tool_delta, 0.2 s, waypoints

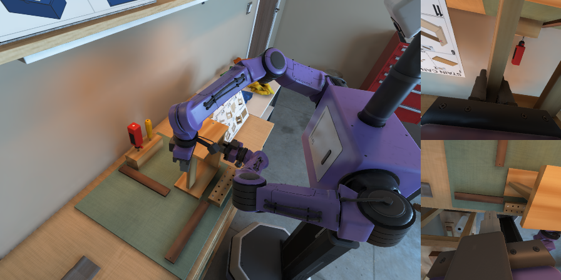R -32 573 451, -1 100 0, 19 0 98, 0. L 78 698 699, -88 1 48, -48 -2 -88, 20. Base. Camera 874, 6 70 71, 100 -9 0

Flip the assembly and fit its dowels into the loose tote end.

R500551484500500500505 L505500502500501501480 B500500500
